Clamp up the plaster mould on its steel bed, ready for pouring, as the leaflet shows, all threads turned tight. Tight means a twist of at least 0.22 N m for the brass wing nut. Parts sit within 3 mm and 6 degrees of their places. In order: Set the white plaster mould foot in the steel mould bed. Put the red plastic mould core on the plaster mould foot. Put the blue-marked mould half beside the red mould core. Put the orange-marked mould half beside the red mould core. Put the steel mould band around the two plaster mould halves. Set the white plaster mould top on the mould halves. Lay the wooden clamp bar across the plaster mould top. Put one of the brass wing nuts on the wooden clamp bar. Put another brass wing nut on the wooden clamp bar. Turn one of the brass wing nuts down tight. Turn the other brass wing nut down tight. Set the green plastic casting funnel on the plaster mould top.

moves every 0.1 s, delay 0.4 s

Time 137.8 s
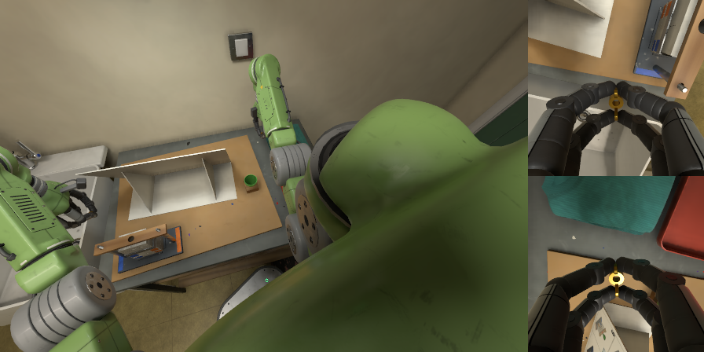C557 R500642396500600500551500414000t518493646i518507646m482508646r482494646e517597323 L369634304500600502546502411000t518507646i518492646m482494646r482508646e419597249

B478527500
B471536500
B464544500
B461549500
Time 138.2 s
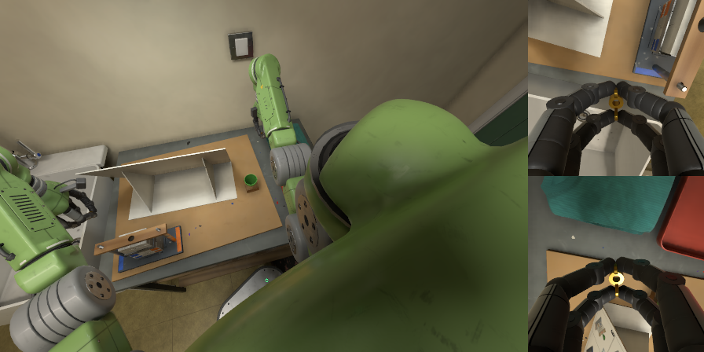C557 R499642396500600499551499414000t518493646i518507646m482508646r482494646e517597322 L369634304500600502546501411000t518507646i518492646m482494646r482508646e418597249

B460550501
B461548500
B464544500
B470537500
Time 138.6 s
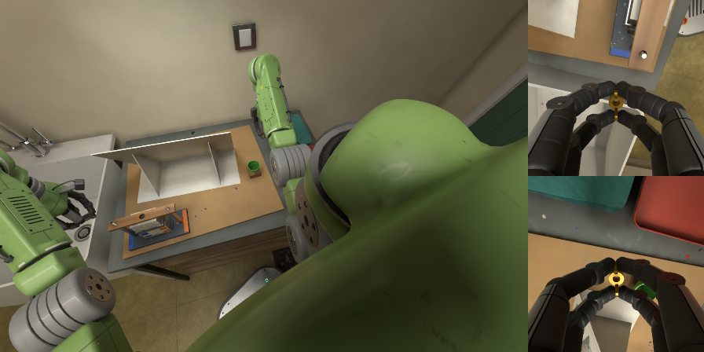C557 R499641395500600500551500414000t518493646i518507646m482508646r482494646e517597321 L369633303500600502546502411000t518507646i518492646m482494646r482508646e418597247

B477529501
B486518500
B494507500
hold
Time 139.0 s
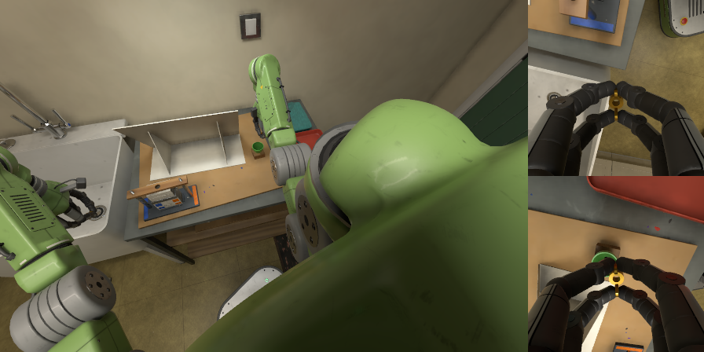C557 R500641397500600500551500414000t518493646i518507646m482508646r482494646e517597327 L369634305500600502546502411000t518507646i518492646m482494646r482508646e419597253

hold
hold
hold
hold
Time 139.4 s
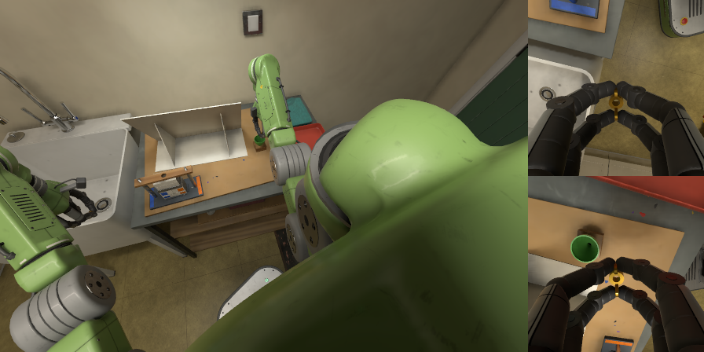C557 R499641398501600501552500414000t518493646i518507646m482508646r482494646e517597326 L369633306500600503546502411000t518507646i518492646m482494646r482508646e419597252

hold
hold
Rt500511495i500486494m500483492
hold
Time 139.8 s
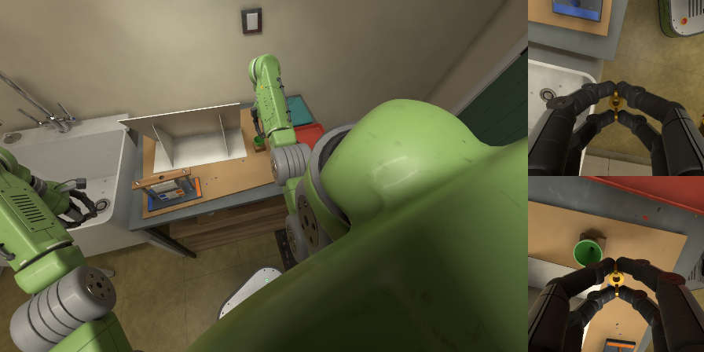C557 R500642396500600500551500414000t518493646i518507646m482508646r482494646e517597322 L369634304500600502546501411000t518507646i518492646m482494646r482508646e418597249

hold
R494496493500496500500 L504497505500498500500
R483493485500489500500e497499498 L509495515499496500500e501490511
R469489476500480500500e494502496 L515492529499493500500e502482519
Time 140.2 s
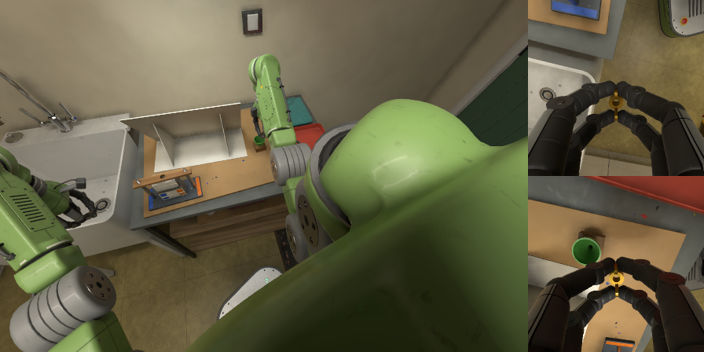C557 R500641396500600500551500414000t518493646i518507646m482508646r482494646e517597323 L369634304500600502546502411000t518507646i518492646m482494646r482508646e418597250

R458487469500472500500e491504494 L520489541499490500500e503478527
R451485463500467500500e490504492 L523489546500489500500e503482531
R447484460500465500500 L523491545500489500500
R445484459500464500500 L519497538500491501500
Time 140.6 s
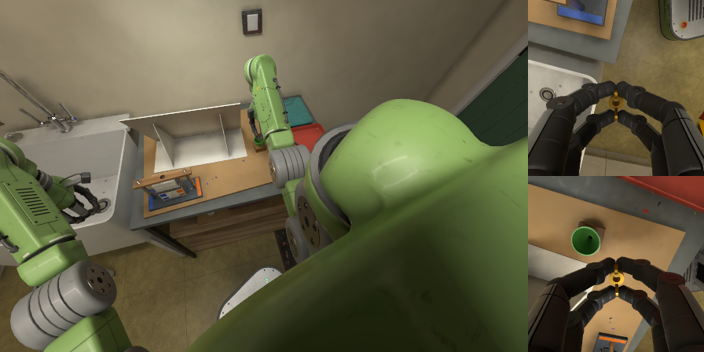C557 R495641393500600500560499420000t518493646i518508646m482508646r482494646e516598322 L372633309500600501549501413000t518507646i518492646m482494646r482508646e419596252

R445484458499464500500 L515504528501493501500
R445486457499464501500 L510513516502496500500
R445488457499464501500 L505520506501498500500
R445492458500464501500 L501518501501499500500
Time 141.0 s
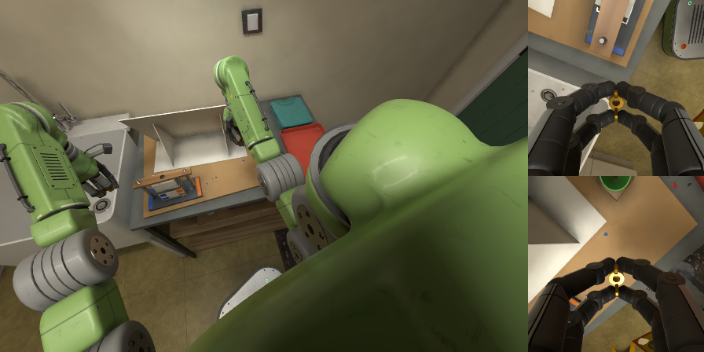C557 R474634378501600501590500456000t518493646i518508646m482508646r482494646e509598314 L381629327500600499562499422000t518507646i518492646m482494646r482508646e420588263

R446495459500464501500
R452500463500468501500
R462506469500474500500
R475514479499483501500
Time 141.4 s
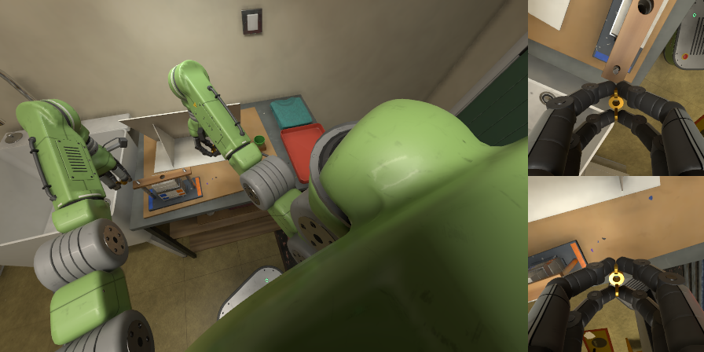C557 R452629361501600500600499507000t518493646i518508646m482508646r482494646e502592307 L384635334500600499566499425000t518507646i518492646m482494646r482508646e421590269

R487520489499491501500
R496517496500497501500
R501509499
Li500516492r500486494
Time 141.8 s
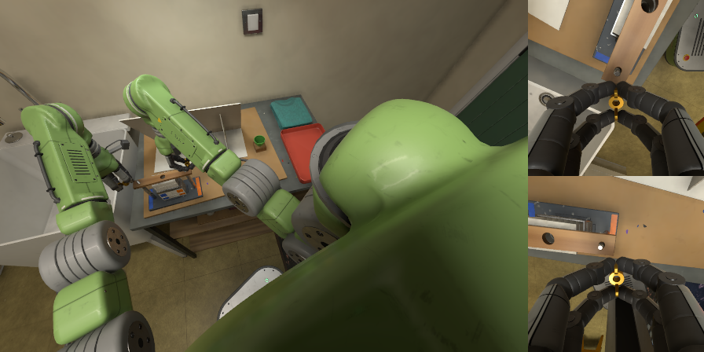C557 R433631347501600501588499548000t518493646i518508646m482508646r482494646e493591303 L384637335500600500566500425000t518507646i518492646m482494646r482508646e422592269

hold
hold
R498500503 L504500502
R494501509499500501500 L511501507502501500500
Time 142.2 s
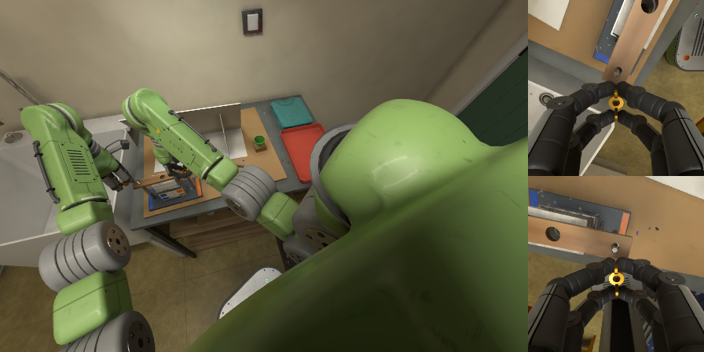C557 R431636345500600500585500552000t518493646i518508646m482508646r482494646e492595302 L384637334500600500566500425000t518507646i518492646m482494646r482508646e421592269

R492502512 L514501509502501499500
R493502511 L512502508502501499500
R495502506500501501500 L508501506
R498502503 L506502502501500500500
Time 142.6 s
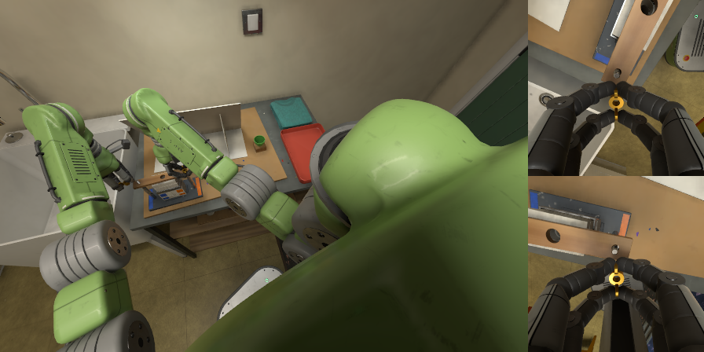C557 R430637347500600500586500552000t518493646i518508646m482508646r482494646e492595303 L385637335500600500566500425000t518507646i518492646m482494646r482508646e422592269

R500502500 L504501500
R500502499 L502503499
R500503499 L501503499
R501504499 L500504499
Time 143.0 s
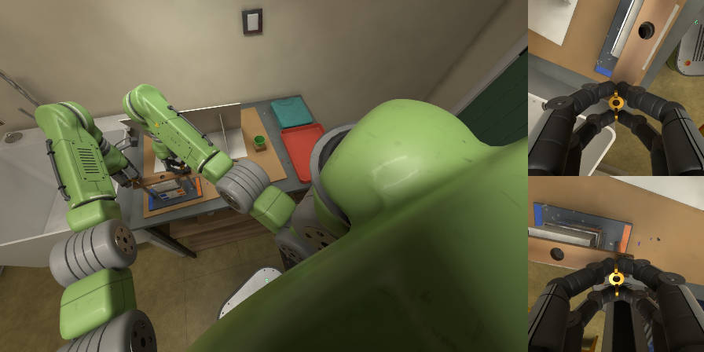C557 R427638350499600499586502551000t518493646i518508646m482508646r482494646e488595306 L389638339501600503565501424000t518507646i518492646m482494646r482508646e424593270

R501503500
R501502499 L500504498
R500501499
hold
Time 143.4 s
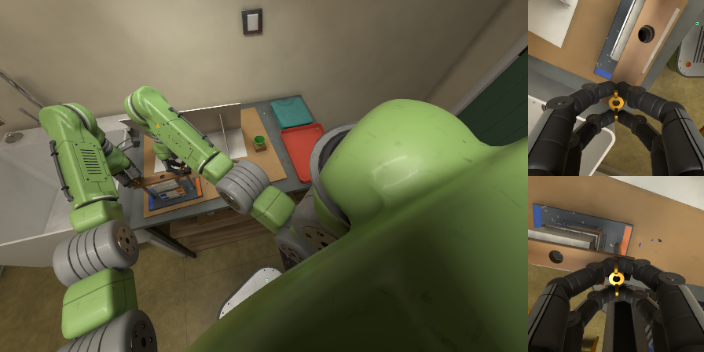C557 R427639351499600499586502551000t518493646i518508646m482508646r482494646e488596307 L390639339501600503566502425000t518507646i518492646m482494646r482508646e424594270

hold
hold
L501502498
L501500498
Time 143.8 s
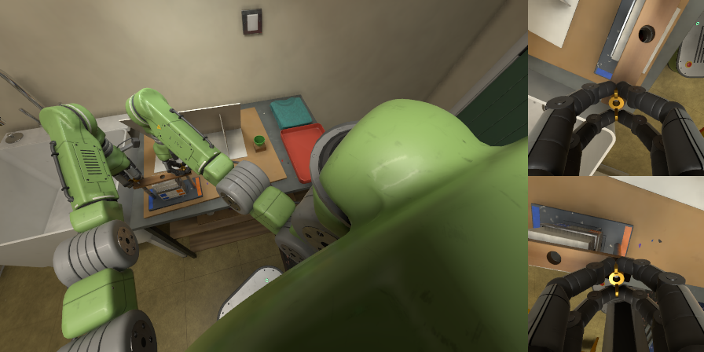C557 R427640351498600499586502551000t518493646i518508646m482508646r482494646e488597307 L389639339501600503565502424000t518507646i518492646m482494646r482508646e423595271

Ri500485493r500515493 L500497498
L499495497
L494493492
L489494487
L487496486
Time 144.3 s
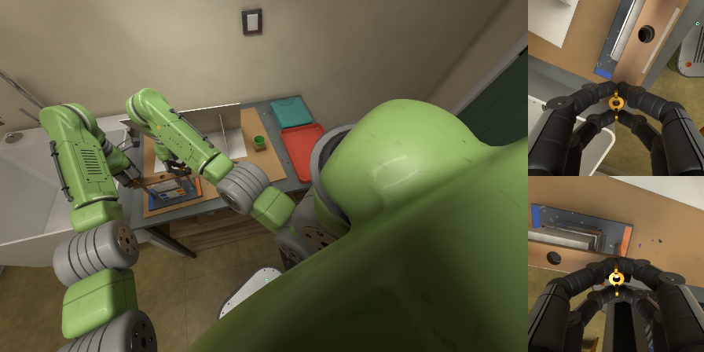C557 R427640351499600499586502551000t518493646i518508646m482508646r482494646e488597307 L389639339501600503566502425000t518507646i518492646m482494646r482508646e424595271

L488498488499500500500
L493499492
hold
hold
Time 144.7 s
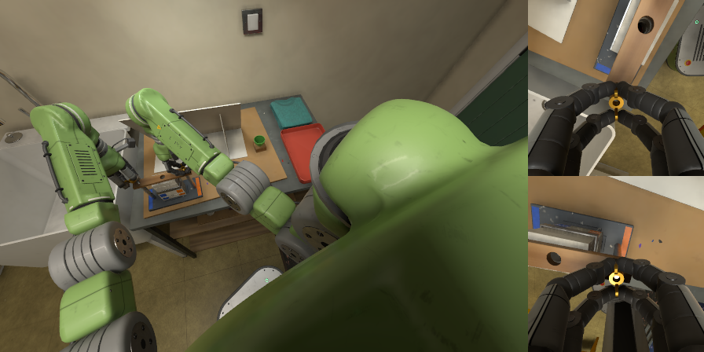C557 R427640351499600499586502551000t518493646i518508646m482508646r482494646e488597306 L387637337501600503565502424000t518507646i518492646m482494646r482508646e423594269

hold
hold
hold
L507500505
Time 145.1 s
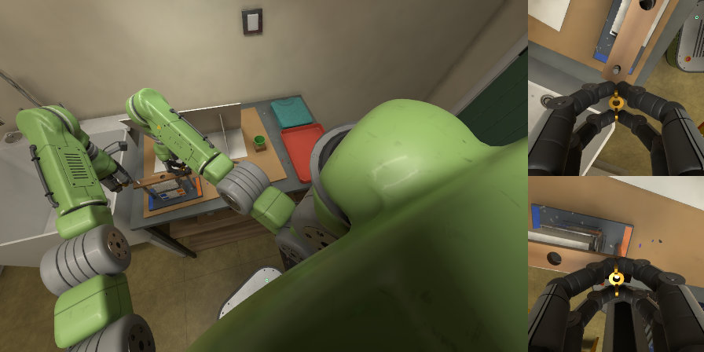C557 R427640351499600499586502551000t518493646i518508646m482508646r482494646e488597306 L384637334501600502566501424000t518507646i518492646m482494646r482508646e421594268

L513501511500500501500
L515501512
L512500509m500514494r500485493
L507500504501500501500
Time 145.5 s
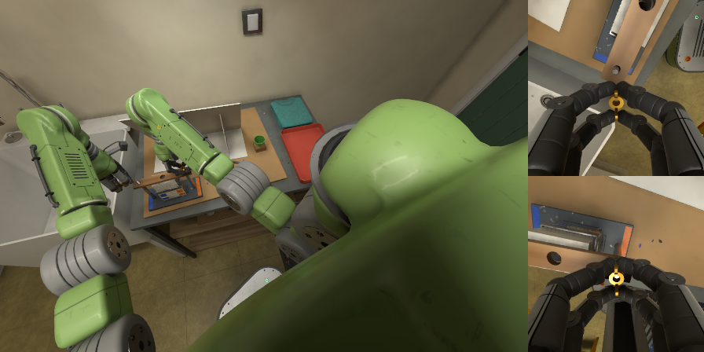C557 R427640351499600499586502551000t518493646i518508646m482508646r482494646e488597306 L384637334501600502566501424000t518507646i518492646m482494646r482508646e421594268

L504501501
L502502500
L501503499
L501504499
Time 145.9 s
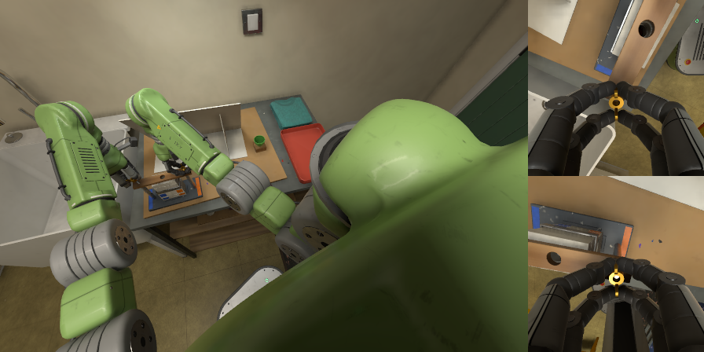C557 R427640351499600499586502551000t518493646i518508646m482508646r482494646e488597306 L389637339500600502565502424000t518507646i518492646m482494646r482508646e423594270

L501504499
hold
L501501499
hold
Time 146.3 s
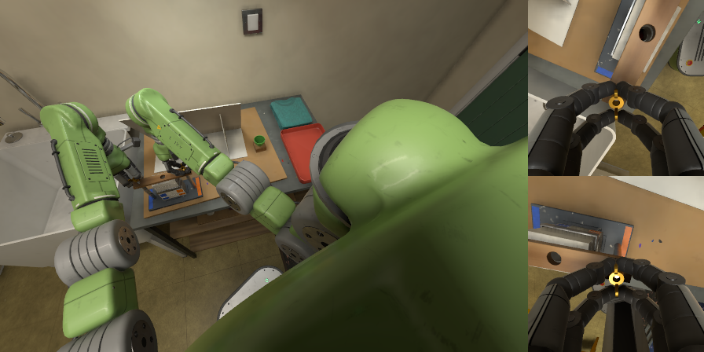C557 R427640351499600499586502551000t518493646i518508646m482508646r482494646e488597306 L389639339499600503565502424000t518507646i518492646m482494646r482508646e424595271

hold
hold
R501502499 L501501499
R501504499 L501503499500500501500
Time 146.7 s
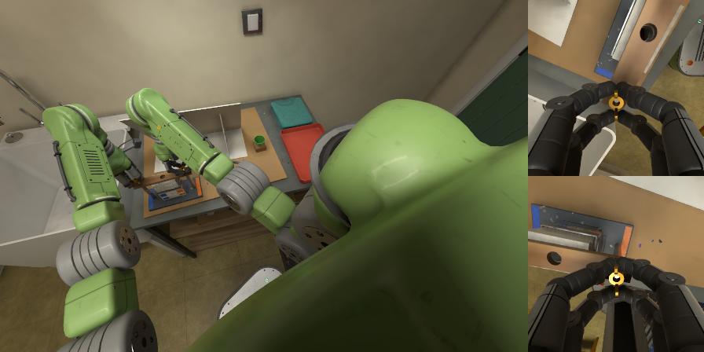C557 R427640351499600499586502551000t518493646i518508646m482508646r482494646e488597307 L389640339499600503565502424000t518507646i518492646m482494646r482508646e424595271

R501504499 L501504499
R501502499499503500500 L501503499500503501500
R501502499499518500500 L501501499500518501500
R500502499499537500500 L501501500500535501500
R500502498500550499500 L500501500500548500500
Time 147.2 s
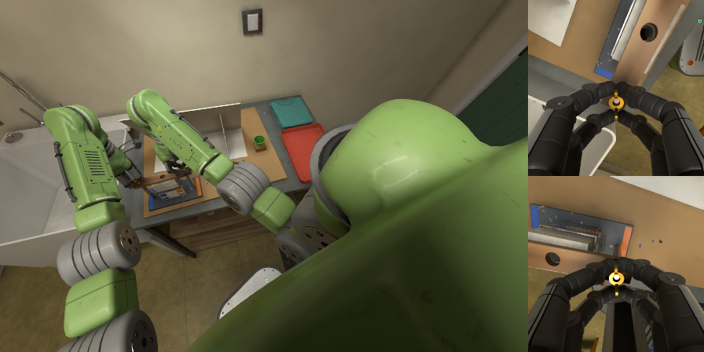C557 R427641351499600499586502551000t518493646i518508646m482508646r482494647e488597306 L389641339499600503565503424000t518507646i518492646m482494646r482508646e424596271

R500502498500557499500 L500501499500555500500
R500502499499559500500e497510501 L500501500500558500500
R501502499499560500500e499505501 L500501500500559500500e498494501
R501502499499560500500 L500501500500559500500
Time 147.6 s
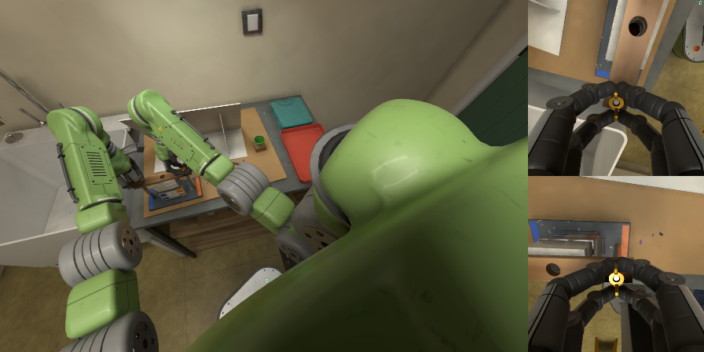C557 R427641351498600499596502528000t518493646i518508646m482508646r482494646e488599307 L389641339498600503545503411000t518507646i518492646m482494646r482508646e425596270

R500502499499560500500 L500501500500558501500
R500502499499560500500 L500501500500558501500
R501502499499560500500 L500501500500558500500e498483503
R501502499499560500500 L500501500500559500500
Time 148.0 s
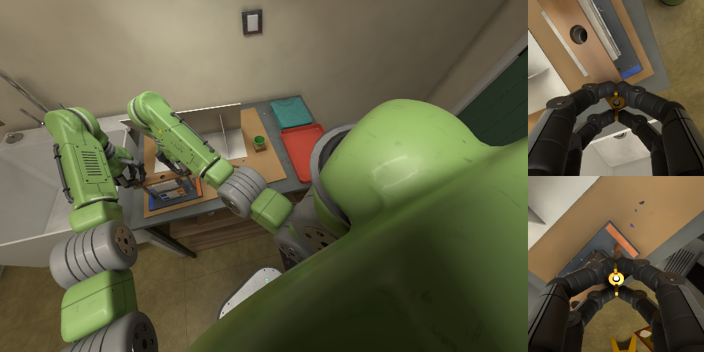C557 R427642351498600500586502449000t518493646i518507646m482508646r482493647e487603307 L389642340501600503468503405000t518507646i518492646m482494646r482509646e424593270

R501502499499560499500 L500501500500558501500e498492504
R501502499499560499500 L500501501500558501500e499499505
R501502499500560500500e498501502 L500501501500558500500e498500505
R501502499500560500500 L500501501500559500500e499499505
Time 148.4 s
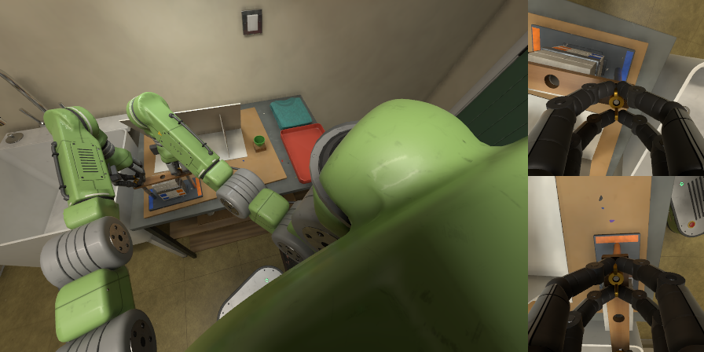C557 R426642352498600501518502402000t518493646i518507646m482508646r482493647e486606308 L389642340503600502409503460000t519507646i518492646m482494646r482509646e423589271

R501502499499560500500 L501501500500559501500e500500504
R501502499499560500500 L501501500500559501500m500515492
R501502498500560500500 L501501500500558500500
R501502498500560500500 L501501500500558500500
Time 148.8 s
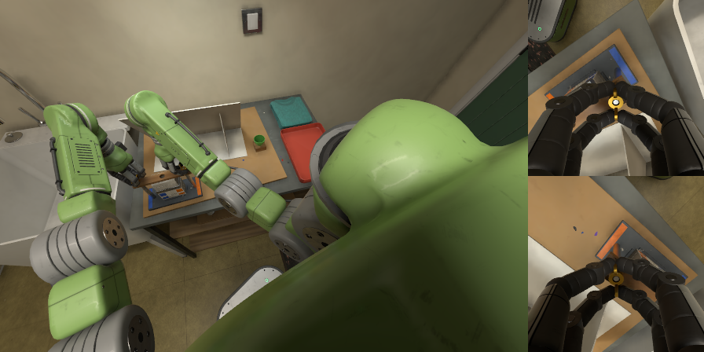C557 R427641352500600502438501422000t518493646i518507646m482508646r482493647e485607309 L389641340503600499408503540000t519506646i518492646m482494646r482508646e423585272

R501502498499560500500 L501501500500558500500
R501502498499560500500 L501501500500558501500
R501502498500560500500e504486498 L501501500500559500500e501517500
R501502498500560500500 L501501500500559500500
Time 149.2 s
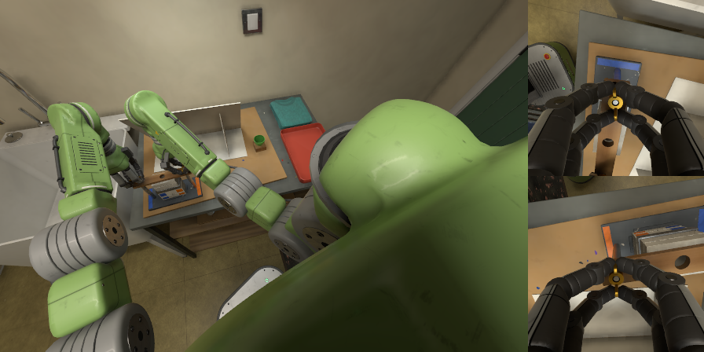C557 R427641352501600501400501495000t518493646i518507646m482508646r482493647e484606309 L389641340501600497467503594000t519506646i518491646m482494646r482508646e423583273

R501502498500559500500 L501501499501558500500e502513498
R501502498500554500500e500501500 L501501499500558500500e501506498
R501502498500546500500 L501500500500557500500
R501502499500528500500 L501501500500553500500
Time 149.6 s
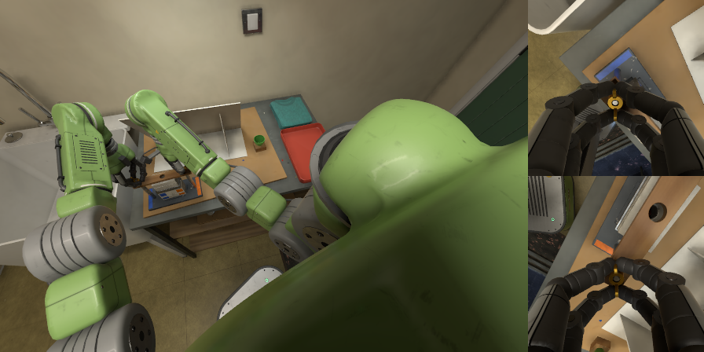C557 R427641352501600499430501571000t518493646i518507646m482508646r482494647e485604309 L389641340499600497547503588000t518505646i518491646m482493646r482507646e424584272

R501502499500511500500 L501501499500545500500
L501501500500527500500e500501500
L501501500500511500500
hold
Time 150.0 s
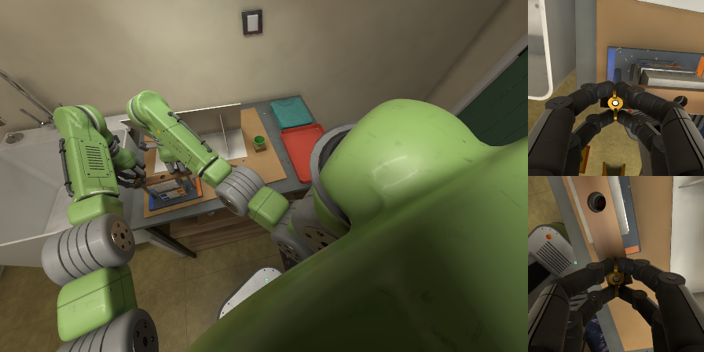C557 R427642352501600499491501600000t518493646i518507646m482508646r482494647e486604309 L389642340497600499593503535000t518505646i518491646m482493646r482508646e425587271

hold
Rt500508496i500489495m500488494r500512494 Lt500493497i500513495m500512495r500489495
Rt500503499i500496499m500496499r500504499 Lt500498499i500505498m500504498r500496498
Rt500499500i500501500m500501500r500499500 Lt500501500i500499500m500499500r500501500
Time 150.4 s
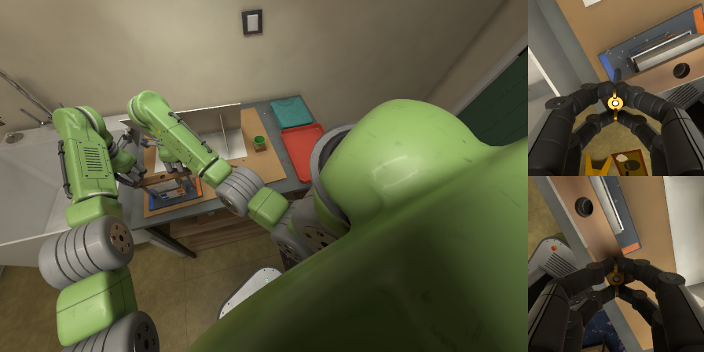C557 R427642352500600499508501600000t518493646i518507646m482508646r482494647e486605309 L389642340497600501599503484000t518506646i518491646m482493646r482508646e426587270

Rt500499500i500501500m500501500 L501501500t500501500i500499500m500499500r500501500
R501502499t500498500i500502500m500501500r500498500 Lt500502500i500498500m500498500r500502500
Rt500498500i500502500m500502500r500498500 Lt500502500i500498500m500498500r500502500
Rt500494500i500505500m500505500r500493500 Lt500506500i500495500m500494500r500506500
Rt500494500i500506500m500506500r500492500 Lt500507500i500495500m500494500
Rr500494500 Li500497500
hold
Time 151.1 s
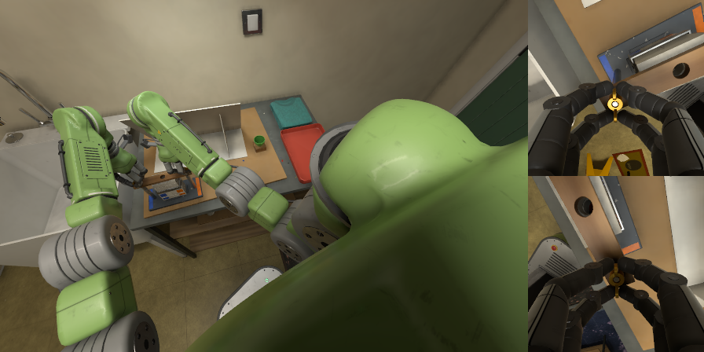C557 R427642351500600499508501600003t518491646i518510647m482510647r482492647e486605308 L390642339497600500599503484003t518508646i518489647m482491646r482510646e426587270

Lt500501500
Lm500499500
hold
hold
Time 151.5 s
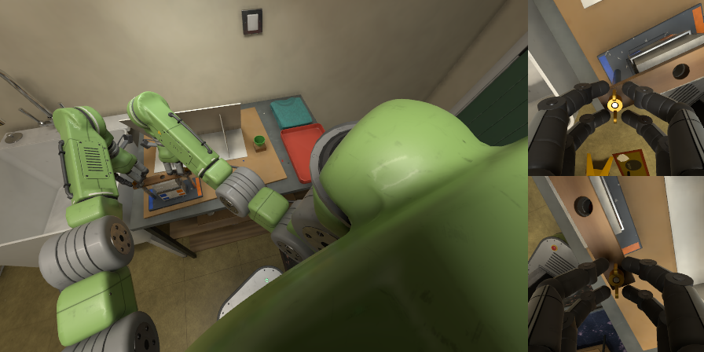C557 R427642351500600499508501600014t518485646i518515646m482515647r482485647e486605308 L390642339497600500599503484014t518514646i518484647m482485646r482515646e426587270

R501498499 L501498499
R501492499 L500492498
R500485499500497500500 L500486498500497499500
R500484499501481501500 L500485499500480498500
R499486498501463501500 L500488499500462497500
R500492498501449501500 L500493499501449498500
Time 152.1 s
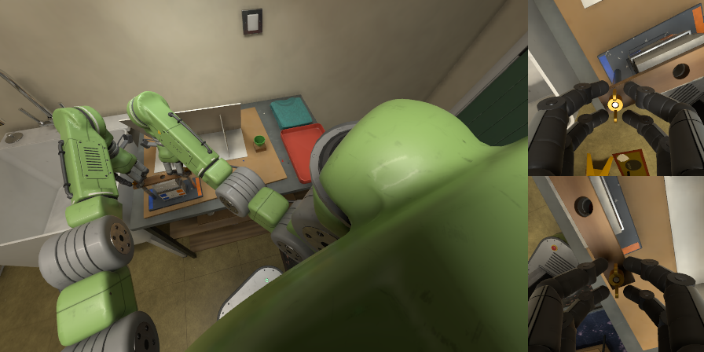C557 R427642351500600499508501600015t518485646i518516646m482516647r482484647e486605308 L390642339497600500599503484015t518515646i518484647m482484646r482515646e426587270

R500497499501443500500 L500497499501443499500
R501500499500441500500 L501499498500440500500
R500499499500440500500 L501499499500440500500
R501499499500440500500 L501499499500440500500
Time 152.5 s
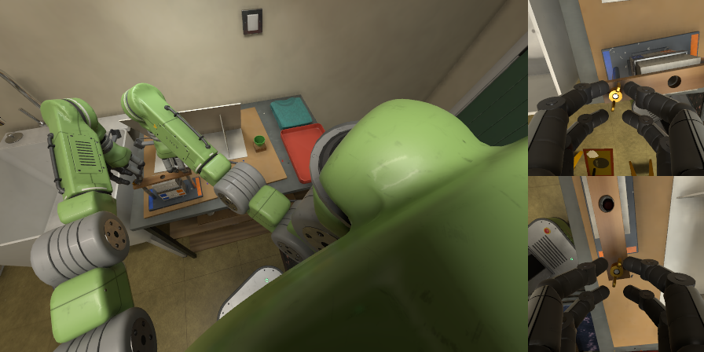C557 R427636351500600500473500596015t518484646i518516646m482516647r482484647e486600308 L389636339500600500598500520015t518515646i518484647m482484646r482515646e425585271

R501499499501440500500 L501500498500440500500
R501499499501440500500 L501499498500440500500
R501499499500440500500e500487499 L501499499500440500500
R500499499500440500500 L500499499500440500500
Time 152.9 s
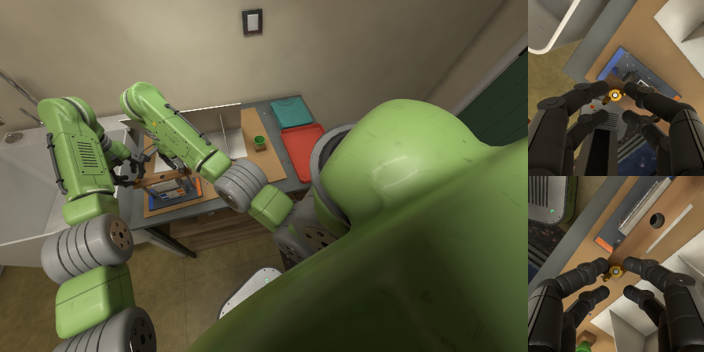C557 R427636351500600500409500542015t518484646i518516646m482516647r482484647e487596307 L389636340500600500549500587015t518515646i518484647m482484646r482515646e424589271

R500499499500440500500e499494501 L501500499501440500500e498505503
R501500499500440500500 L501500498501439500500
R501499499500440500500 L501499498500440500500
R501499499501440500500e498503501 L500499499500439499500e498501503
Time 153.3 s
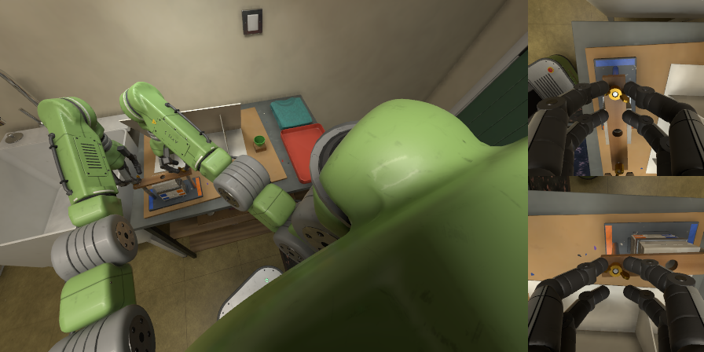C557 R427636351500600500409500459015t518484646i518516646m482516647r482484647e488591306 L389636340500600500466500594015t518515646i518484647m482484646r482515646e424593272

R501499498501440501500 L501499499500439499500
R501500498500440500500 L501499498500440500500
R501499499500440500500 L501498499500440500500
R500499499500440500500 L501500499500440500500
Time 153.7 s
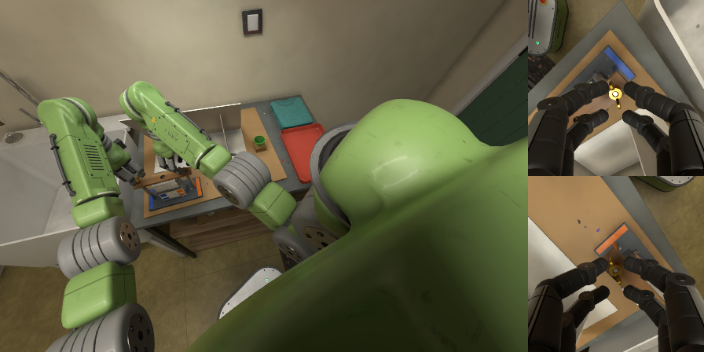C557 R427636351500600500472500404015t518484646i518516646m482516647r482484647e488588306 L389636339500600500406500534015t518515646i518484647m482484646r482515646e423595273

R500499499501440500500 L500499498500440500500
R501499499501440500500 L501499498500440500500
R501499499500440500500e500497500 L501499498501439500500e499500501
R501499499500440501500 L501499498501440500500
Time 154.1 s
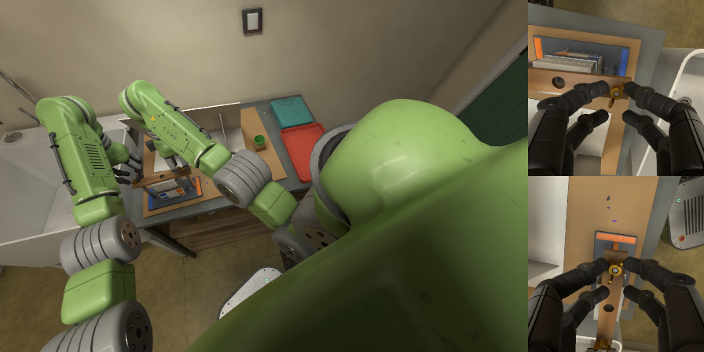C557 R427635351500600499555500417015t518484646i518516646m482516647r482484647e489586306 L390635340500600500413500450015t518515646i518484647m482484646r482515646e423596274

R501500499500440501500 L501499498500439500500
R501500499501440500500e495526504 L501499498500440499500e498498500
R500499499501440500500e494528504 L500498499501440500500e500496500
R501501498500440500500 L500500498501440500500
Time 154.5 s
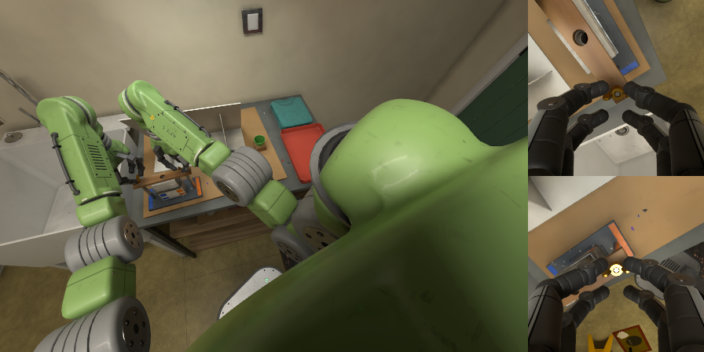C557 R427636351500600500599500488015t518484646i518516646m482516647r482484647e489584305 L390636340499600500482500402015t518515646i518484647m482484646r482515646e423599274

R501499499500441500500e499497502 L501499498500440500500e499502501
R501499499500446500500 L501499498500445499500
R501500499500454500500 L501499499500454500500
R500506499500472500500 L501506499501472500500
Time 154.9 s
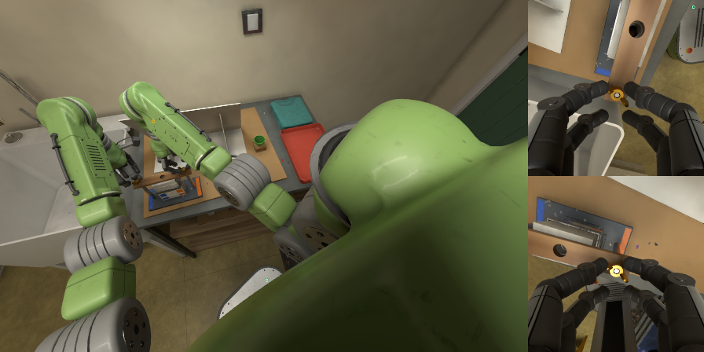C557 R427636351500600500574500567015t518484646i518516646m482516647r482484647e488590306 L389636339500600500563500422015t518515646i518484647m482484646r482515646e423598274

R500513499 L501513498
R501513498 L501512498500499500500
R501508499 L501507498
hold
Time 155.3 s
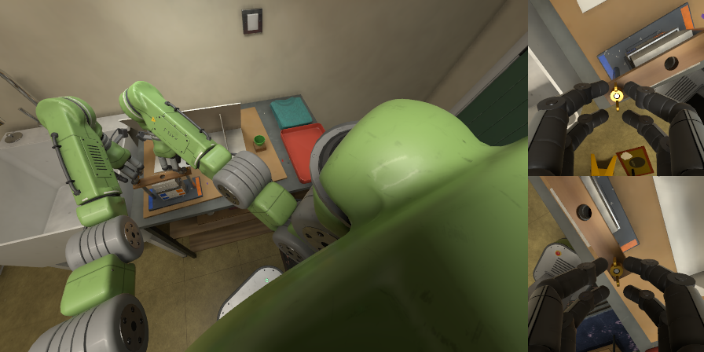C557 R427636351500600500511500599015t518484646i518516646m482516647r482484647e489587306 L389636340500600500599500484015t518515646i518484647m482484646r482515646e422599275

R501500499 L501500498
hold
hold
hold
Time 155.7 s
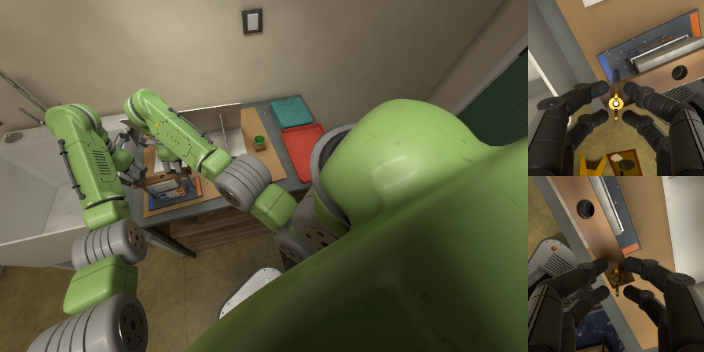C557 R427641351500600499508500600015t518484646i518516646m482516647r482484647e489589306 L390641339500600500599500487015t518515646i518484647m482484646r482515646e423602274

hold
hold
L501498498
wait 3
R501499499501499500500t500504500i500495500m500495500r500506500 Lt500496500i500505500m500505500r500496500
R501499499501498500500 L500499497
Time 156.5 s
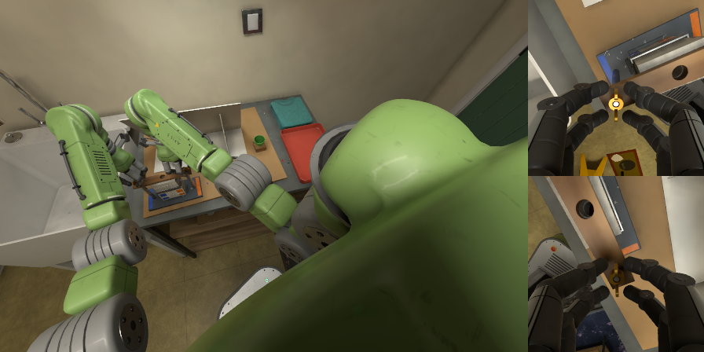C557 R427641351500600500508500600015t518484646i518516646m482516647r482484647e489590306 L389641339500600500599500487015t518515646i518484647m482484646r482515646e423603274

Rt500504500m500495500 Lt500496500i500505500
Rt500504500i500495500m500495500r500506500 Lt500496501i500505500m500505500r500496501
Rt500504500i500495500m500495500r500506500 Lt500496500i500505500m500505500
Rt500504500i500495500m500495500r500506500 Lt500495500i500505500m500505500r500496500
Rt500504501i500499500m500499500r500501500 Lt500499500i500501500m500505500r500494500
